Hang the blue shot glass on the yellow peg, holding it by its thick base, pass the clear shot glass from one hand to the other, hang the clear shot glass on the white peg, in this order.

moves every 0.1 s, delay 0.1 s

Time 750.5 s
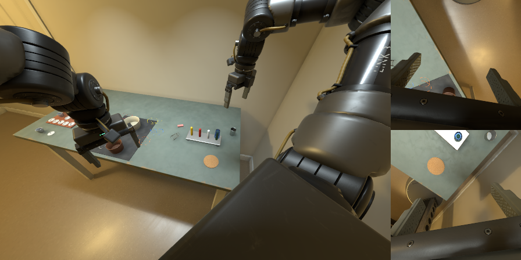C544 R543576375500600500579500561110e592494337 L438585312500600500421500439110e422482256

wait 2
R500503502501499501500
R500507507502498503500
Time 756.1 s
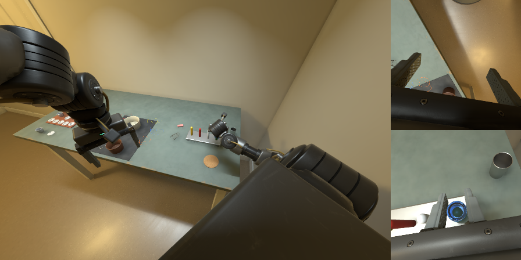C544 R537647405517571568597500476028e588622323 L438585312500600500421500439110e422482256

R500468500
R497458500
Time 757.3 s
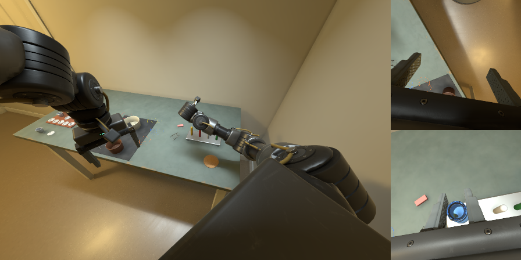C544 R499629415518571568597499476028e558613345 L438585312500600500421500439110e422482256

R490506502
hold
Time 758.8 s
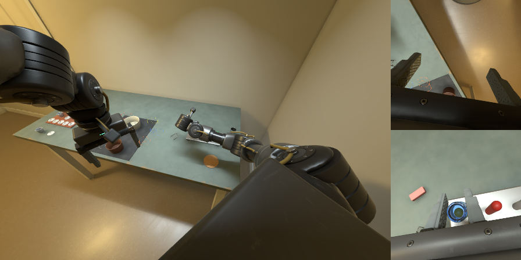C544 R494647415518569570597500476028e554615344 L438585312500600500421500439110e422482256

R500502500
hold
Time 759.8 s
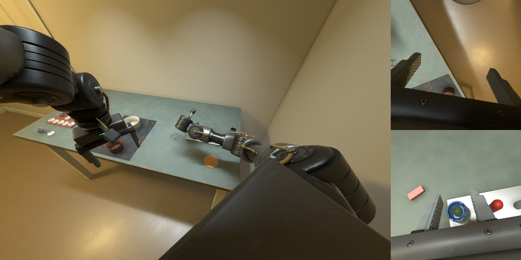C544 R494648415518569570597499476046e554615344 L438585312500600500421500439110e422482256

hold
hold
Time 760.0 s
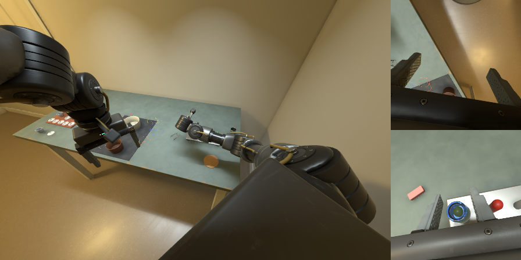C544 R494648415518569570597499476046e554615344 L438585312500600500421500439110e422482256

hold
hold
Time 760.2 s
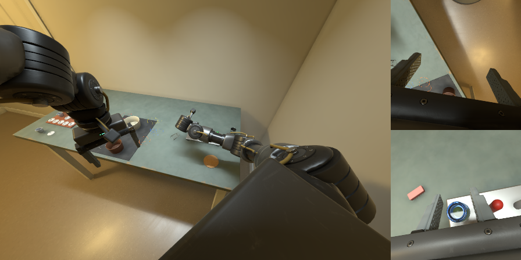C544 R494648415518569570597499476046e554615344 L438585312500600500421500439110e422482256

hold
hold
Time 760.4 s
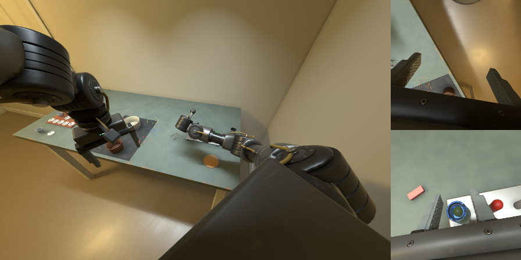C544 R494648415518569570597499476046e554615344 L438585312500600500421500439110e422482256

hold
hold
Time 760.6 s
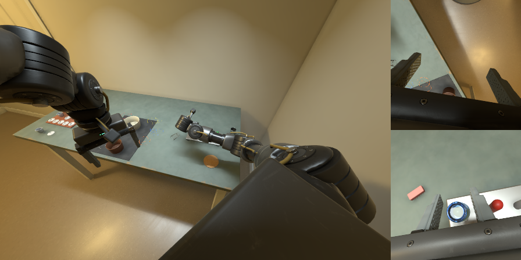C544 R494648415518569570597499476046e554615344 L438585312500600500421500439110e422482256

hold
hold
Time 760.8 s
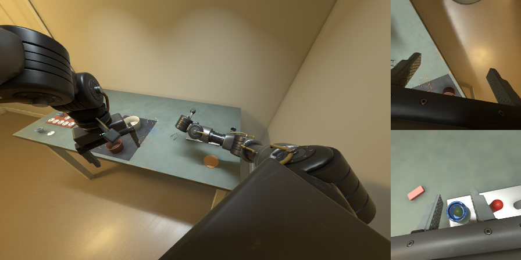C544 R494648416518569570597499476046e554615344 L438585312500600500421500439110e422482256

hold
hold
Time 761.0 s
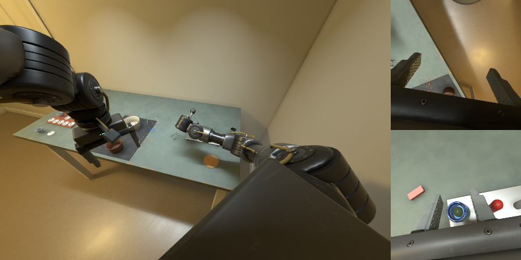C544 R494648416518569570597499476046e554615344 L438585312500600500421500439110e422482256

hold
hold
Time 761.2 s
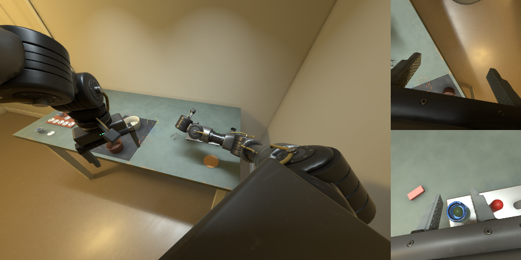C544 R494648416518569570597499476046e554615344 L438585312500600500421500439110e422482256

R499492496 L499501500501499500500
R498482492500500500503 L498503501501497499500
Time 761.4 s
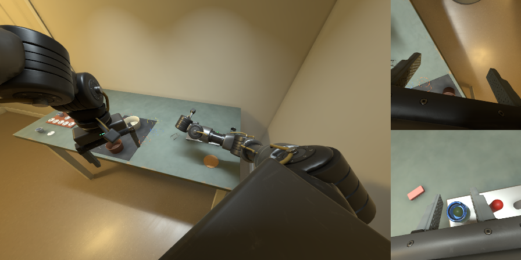C544 R494648415518569570597499476046e554615344 L438585312500600500421500439110e422482256

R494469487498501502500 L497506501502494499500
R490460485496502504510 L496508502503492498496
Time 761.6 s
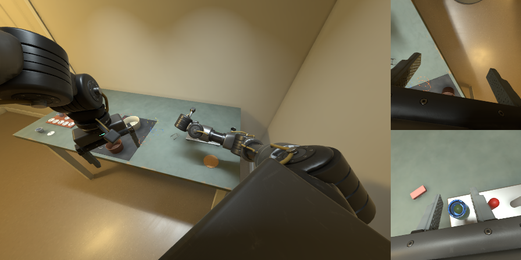C544 R494643413518570570597499476047e555614344 L438586312501600501423501437110e421482256

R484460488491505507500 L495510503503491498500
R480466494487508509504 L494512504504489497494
